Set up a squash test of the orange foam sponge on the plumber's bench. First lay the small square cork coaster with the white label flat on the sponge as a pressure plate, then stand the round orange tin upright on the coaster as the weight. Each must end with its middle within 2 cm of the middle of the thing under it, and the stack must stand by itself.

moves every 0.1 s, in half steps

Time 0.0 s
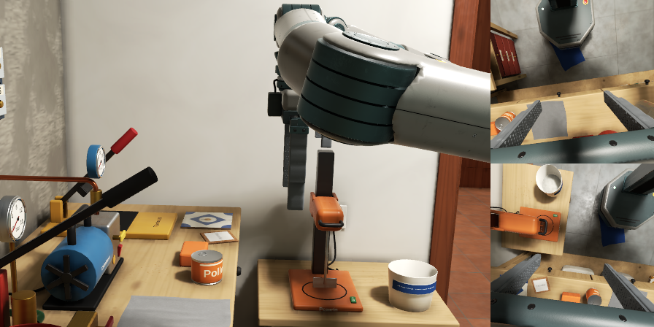C513 R551565613500600500499500400128e626523644 L523565481500600500499500400128e532512398

R502498498500500500472 L502498498
R489502505500498500500
R470506515500496502500
R445516529500492504500e472484495
R422524541501490506500e455480492
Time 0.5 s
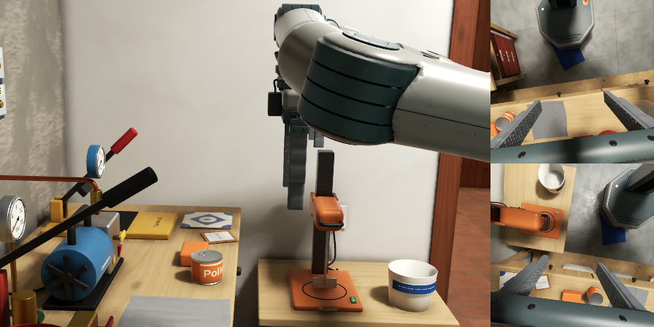C513 R546567616499600499502499400100e625521643 L523565481500600500499500400128e532512398

R403534549501488506500e443478488
R392540554501488506500e435474486
R388544557501488506500e427480483
R388550559501488508500
R390556558501488508500
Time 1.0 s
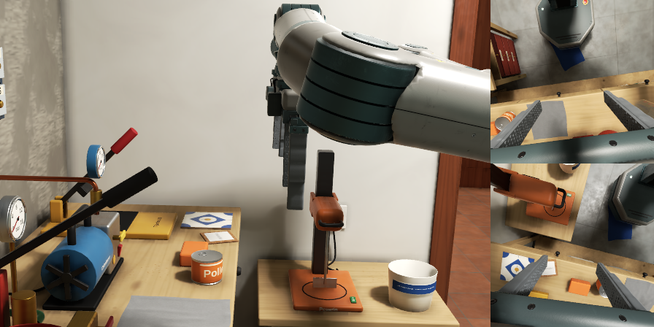C513 R524576627497600499510499401100e612517640 L523565481500600500499500400128e532512398

R392562556501488508500
R394568554501488508500
R398574552501486508500
R405582551501486508500e409510463
R409590547501488508500
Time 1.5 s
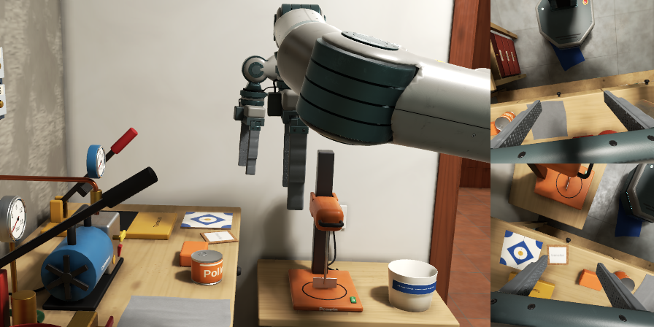C513 R502592638493600497520499402100e594516634 L523565481500600500499500400128e532512398

R417600542501488508500
R426608537501488508500
R439608530501488508500
R451604523499488508500
R466588517499488508500e449556469
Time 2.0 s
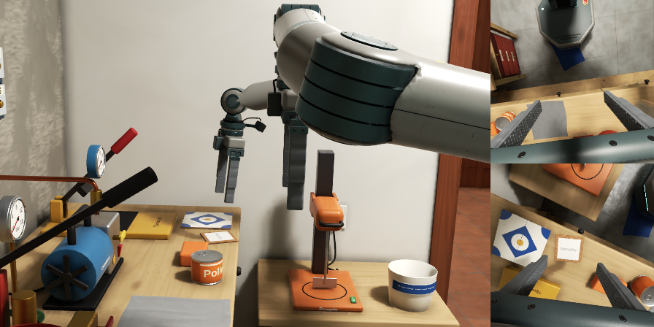C513 R488613646490599496528499404100e577526626 L523565481500600500499500400128e532512398

R477568510499490508500
R487544505
hold
R500506498502498502500
hold
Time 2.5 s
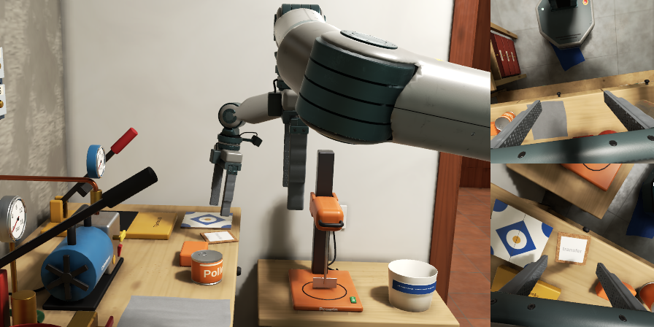C513 R486621647487599495532500405100e573532624 L523565481500600500499500400128e532512398

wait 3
R502496496
R505494494
R505492494
hold
R504494496
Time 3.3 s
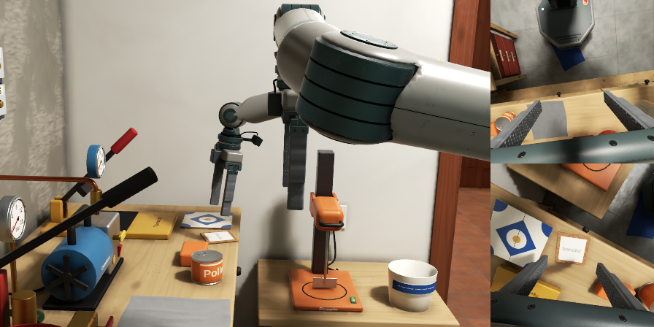C513 R486621646487599495532500405100e574531624 L523565481500600500499500400128e532512398

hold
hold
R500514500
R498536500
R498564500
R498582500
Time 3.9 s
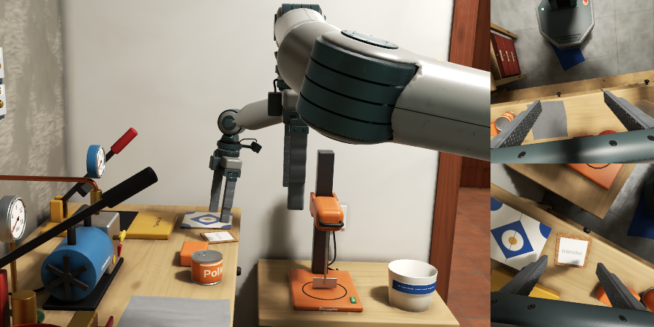C513 R485628647487599495532500405100e572534623 L523565481500600500499500400128e532512398

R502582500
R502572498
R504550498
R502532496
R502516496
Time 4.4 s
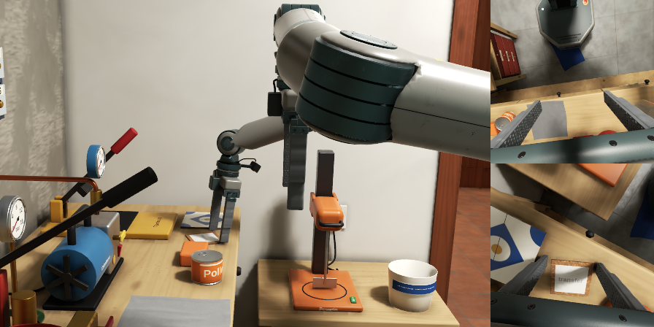C513 R485640647487599495532500405100e569544620 L523565481500600500499500400128e532512398

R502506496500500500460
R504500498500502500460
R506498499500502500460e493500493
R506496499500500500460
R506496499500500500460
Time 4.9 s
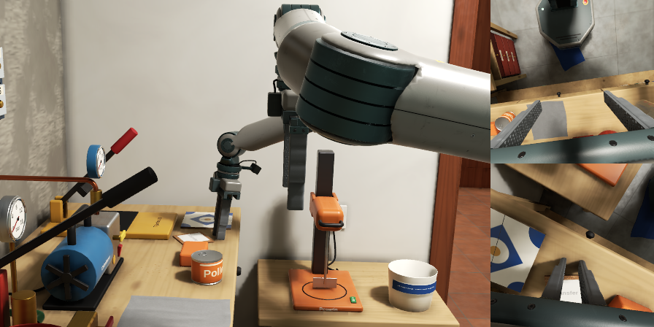C513 R486641647487599495532499405015e569544620 L523565481500600500499500400128e532512398

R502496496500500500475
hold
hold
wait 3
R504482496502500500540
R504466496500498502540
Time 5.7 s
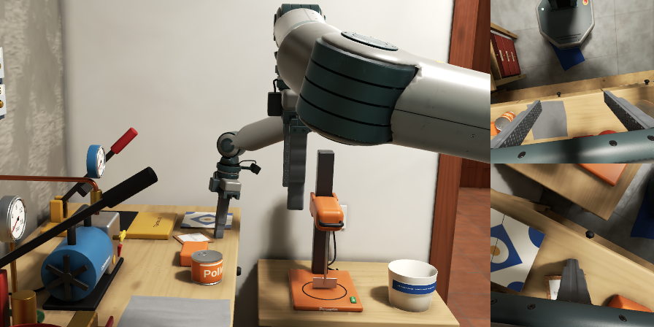C513 R485641647487599495531500405010e568543620 L523565481500600500499500400128e532512398

R500444496497496510540
R496428496494492520540
R487416493489490529540
R475412488487488535528
R456424482484486539500e532494523
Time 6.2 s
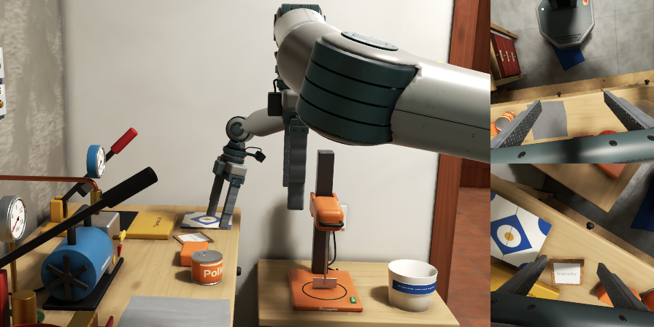C513 R483628646474596490536500407107e579537627 L523565481500600500499500400128e532512398

R436442478482484538500e506512501
R428464475482484538500e483528488
R430480477482484538500
R444488480485488535500
R459492486487490529500
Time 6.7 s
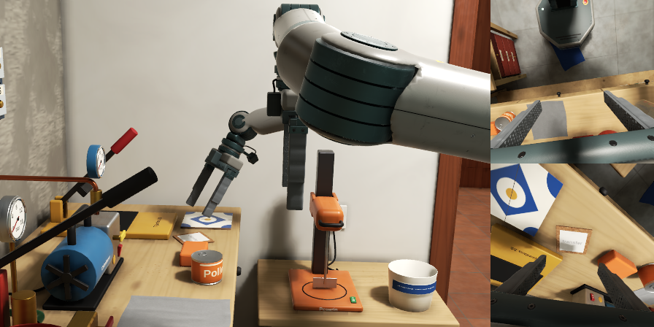C513 R470620642452584475547500412107e579541627 L523565481500600500499500400128e532512398

R479494490490494519500
hold
hold
hold
R502496498
hold
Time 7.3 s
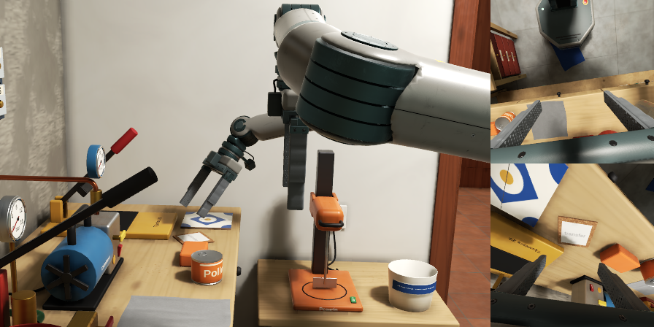C513 R467620641446579470549500413107e578545626 L523565481500600500499500400128e532512398

hold
hold
R502514496
R502534496
R502562496
R500578496
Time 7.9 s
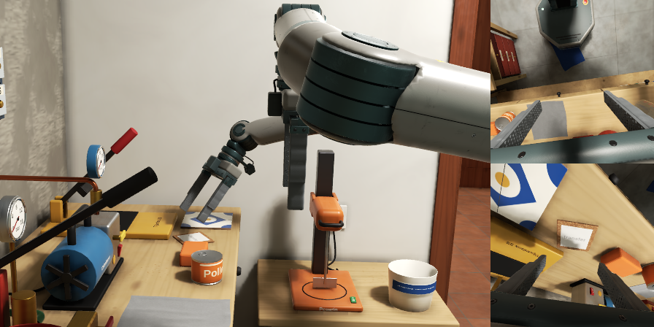C513 R466625641446579470549500413107e576548625 L523565481500600500499500400128e532512398

R500578496
R502568496
R504548496
R506530497
R504514496
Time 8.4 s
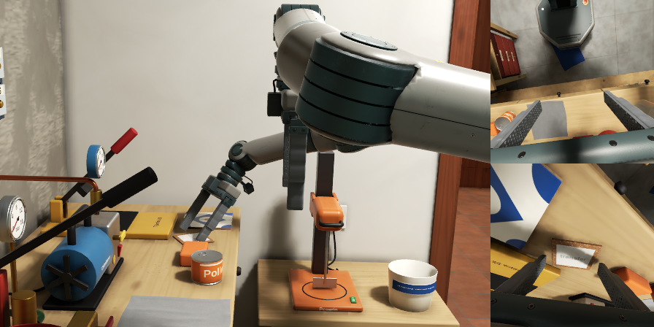C513 R466638641446579469549500413107e572557619 L523565481500600500499500400128e532512398

R504506496502502500460
R504500496502500500460
R506498499500500500460
R506498499500500500490
R504498496500500500490
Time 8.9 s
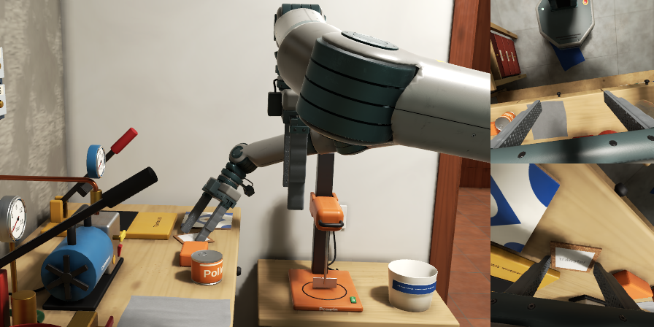C513 R466640641446579470549500413089e571558619 L523565481500600500499500400128e532512398

R504498496500500500490
hold
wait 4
R504480496500506500500
R505460494500512500500
R504436482500520500500
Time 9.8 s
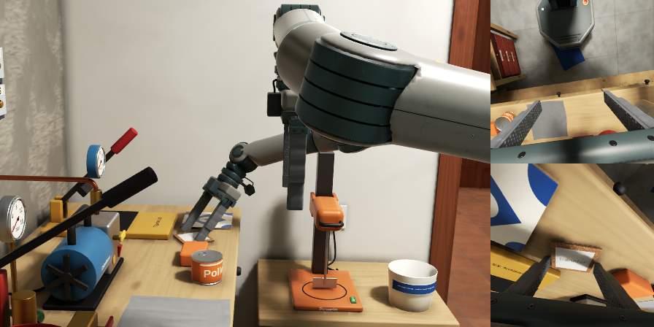C513 R466638641446579471546500411089e574556621 L523565481501600500499500400128e532512398

R506424462500522500500
R509428433500524500500
R513442409500524500500
R512460399500524500500e528436523
R512476403498524502500e513444511
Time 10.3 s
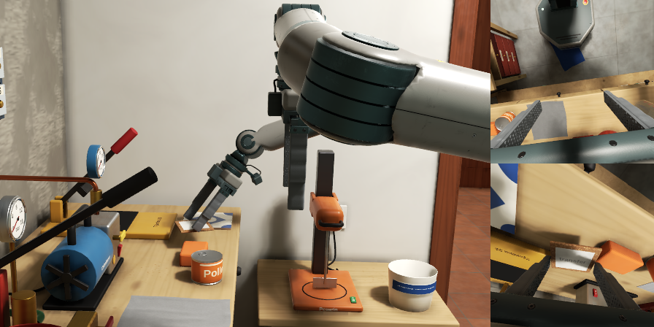C513 R468626629442579482530501405089e586541632 L523565481500600500499500400128e532512398

R510486419498522502500e500456502
R510492439498518500500e492466497 L502498498
R508494461498512500500e490480495
Re492492495
hold
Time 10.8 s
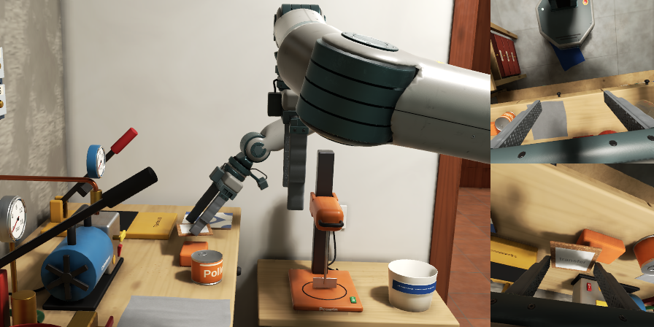C513 R469624617439579488519500402089e586534632 L523565481500600500499500400128e532512398

hold
hold
hold
R506500484500506500500
R507502469500514498500e490504495 Le500500502
R507506446500522498500e488514495 Le500498502
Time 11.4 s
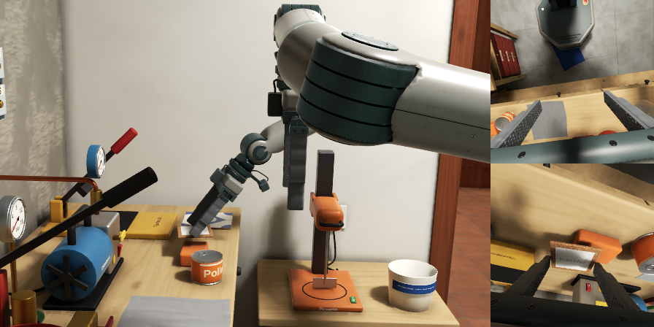C513 R469625615439579491515500401089e586533632 L523565481500600500499500400128e532512398

R507510432500526500500e485524492 Le500496502
R506516436500526502500
R505522448500522502500
R503522466500514502500
R504520482
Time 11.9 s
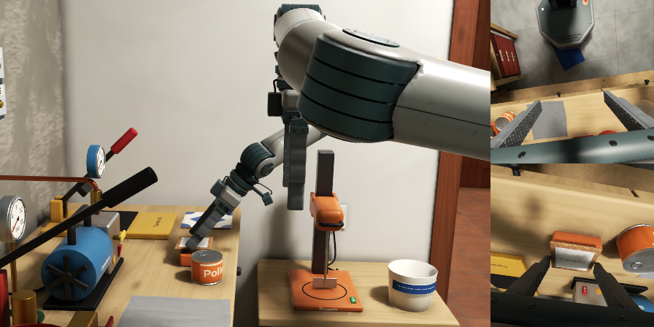C513 R470629604438579500499500400089e584538630 L523565481500600500499500400128e532511398

R503512492
R504506498500500500517
R502500498
R502496498
hold
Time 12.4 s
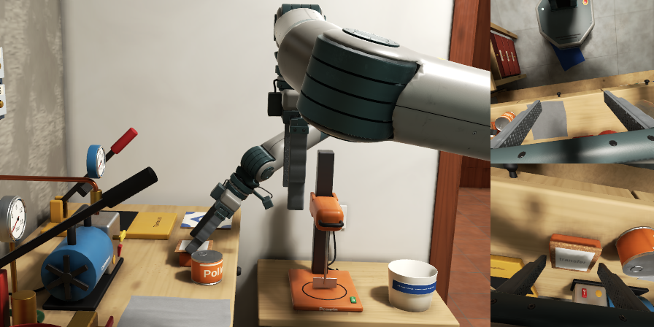C513 R470631604439579500499500400106e583539630 L523565481500600500499500400128e532511398

hold
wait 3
R502488498
R502476496
R502462496
R505452494500502498500
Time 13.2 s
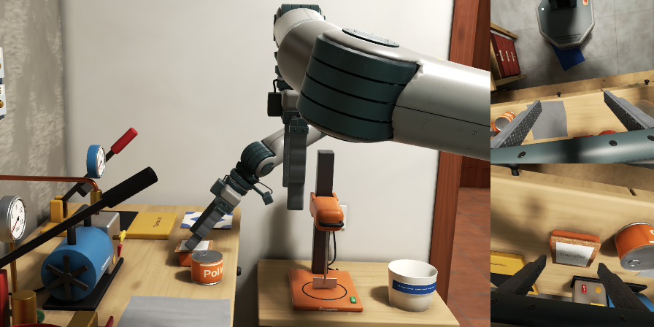C513 R470627604438579500499500400106e584538631 L523565481500600500499500400128e532511398

R508450485501508492500
R511452471500514484500
R514462455499520474500
R517472447497524468500e438464460
R522482440496528463500
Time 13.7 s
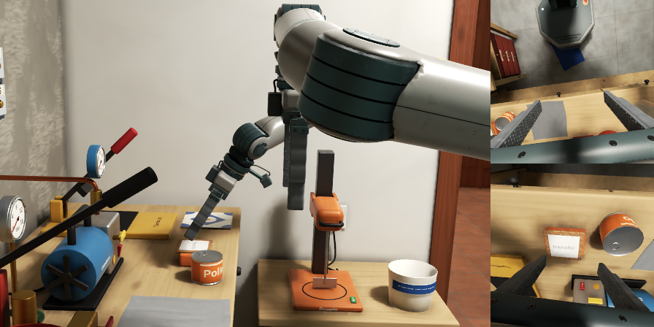C513 R472620597451587506487499401106e579533628 L523565481500600500499500400128e532511398

R524488440496528463500
R526494440494528463500
R528498438492528463500
R528498436489530465500
R530500437489530465500
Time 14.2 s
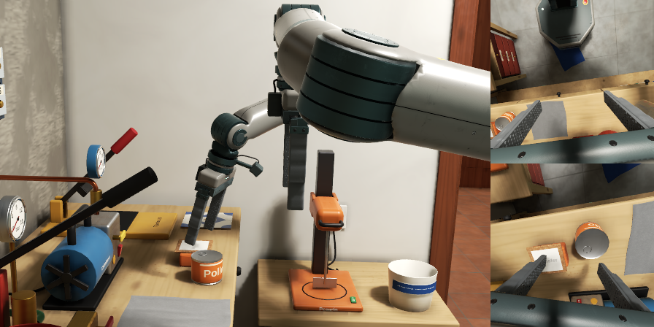C513 R477619585476597508467500406106e567528618 L523565481500600500499500400128e532511398

R530500439487528467500
R530500443485528466500
R525500452485524470500
R517500466488520477500
R510498479491512485500
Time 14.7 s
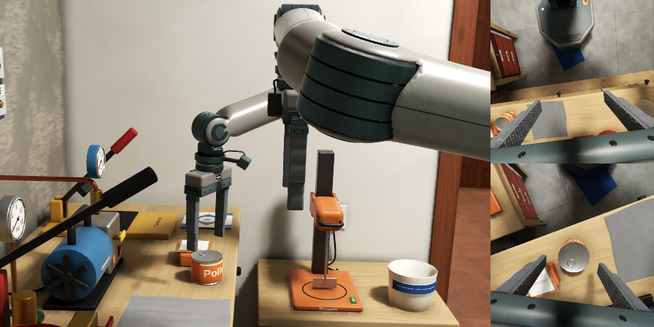C513 R482620575498600501451500413106e558529610 L523565481500600500499500400128e532511398

R505498488
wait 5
R500498500
hold
hold
hold
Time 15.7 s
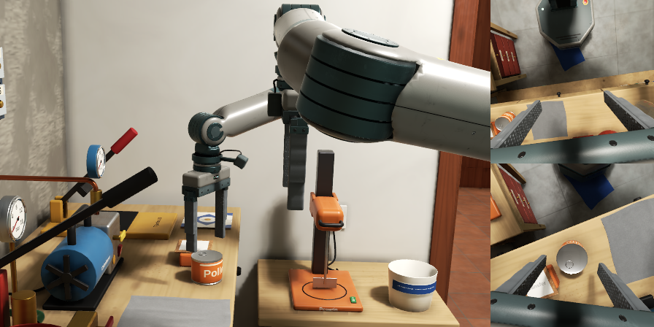C513 R482620575500600500449500414106e557530609 L523565481500600500499500400128e532511398

R502516498e489506489
R502536498
R502560498
R502574498
R502574498
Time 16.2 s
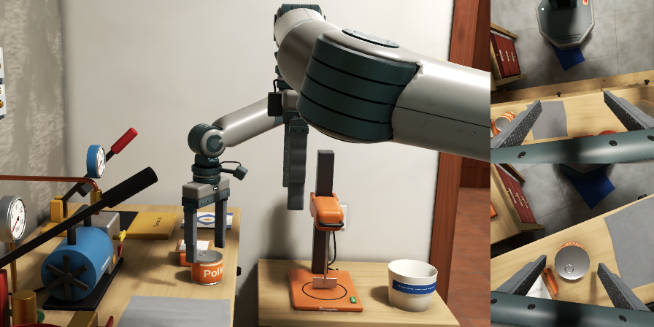C513 R482626575500600500449500414106e556533608 L523565481500600500499500400128e532511398

R502562498
R502540498
R504522498502500500460
R502506498502500500460
R504500496500500500460
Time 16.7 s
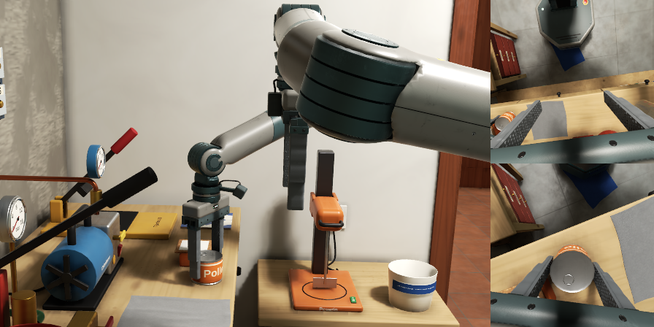C513 R482637575500600500449500414071e555538606 L523565481500600500499500400128e532511398

R504498496500500500460
R504498496500500500490
R504500498500500500490
R504498498500500500490
hold
hold
R502498498
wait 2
R502478498e496486496
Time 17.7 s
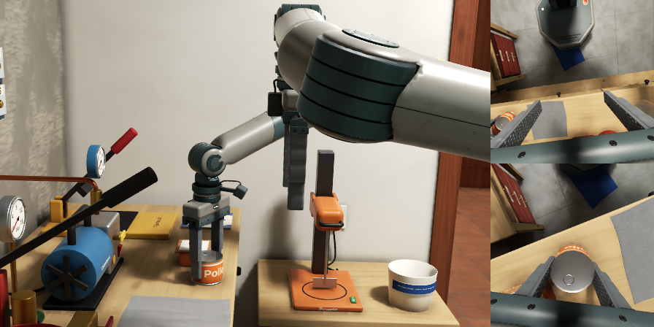C513 R482637575500600500449500414072e555538607 L523565481500600500499500400128e532511398

R502456502
R494426516
R491412533
R482418557
R477438574
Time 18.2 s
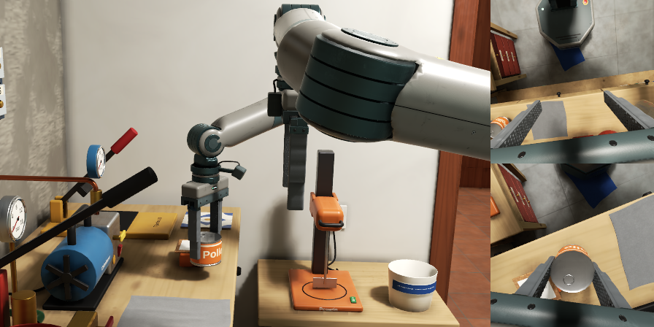C513 R481625579500600500449500414072e557532609 L523565481500600500499500400128e532511398

R477464574
R482482563
R488490539
hold
hold
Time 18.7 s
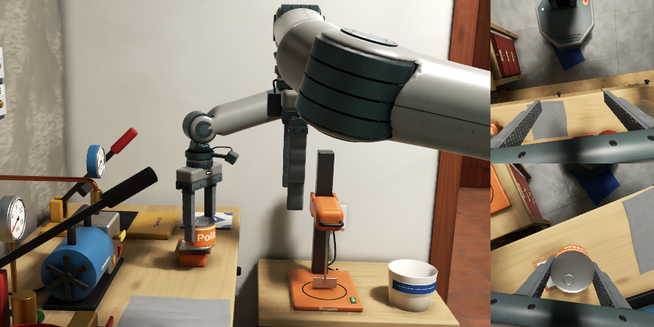C513 R477621591500600500449500414072e557532610 L523565481500600500499500400128e532511398

hold
hold
R497498512e491500491 Le500502502
R491500527 Le498510504
R485504547
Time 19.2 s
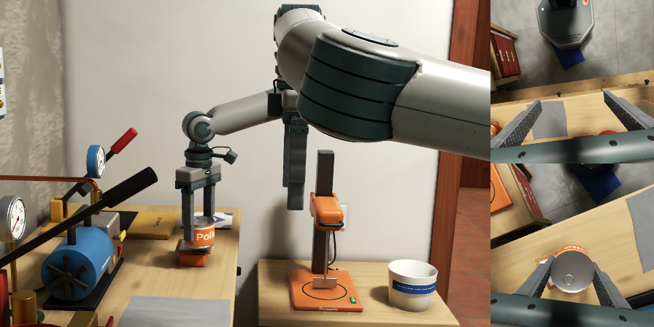C513 R475622594500600500449500414072e557532609 L523565481500600500499500400128e532511398

R482510561
R484518559
R487524547
R493522525
R497518512
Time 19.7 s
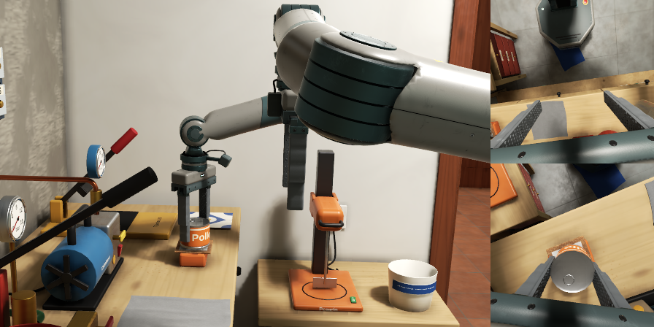C513 R472626604501600500449500414072e555536607 L523565481500600500499500400128e532512398

hold
R502500498
hold
hold
hold
R502498498500500500535
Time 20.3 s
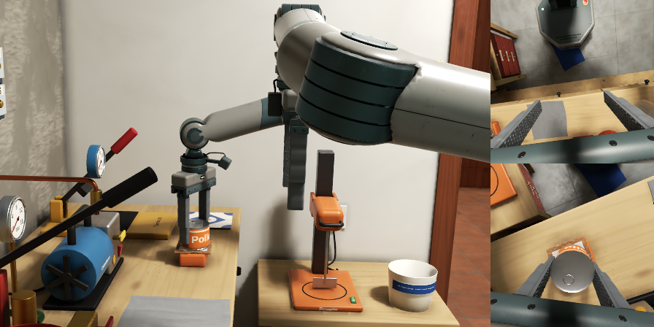C513 R472627604500600500449500414072e555537607 L523565481500600500499500400128e532512398

R502494498
R502480498
R504462498
R504436498
R504416498e502458502 Le500502502
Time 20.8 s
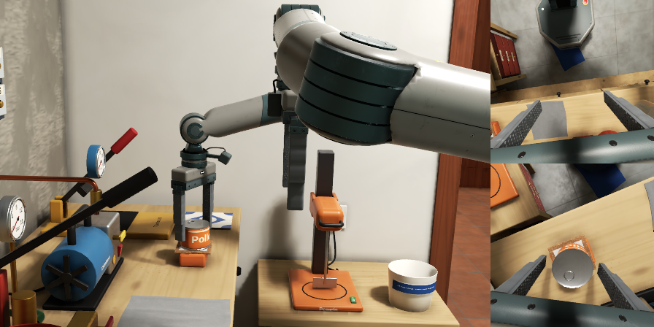C513 R472623604500600500449500414107e556535608 L523565481500600500499500400128e532512398

R504396496e506450503
R509384493e506440503
R520386484
R534398477
R545426470
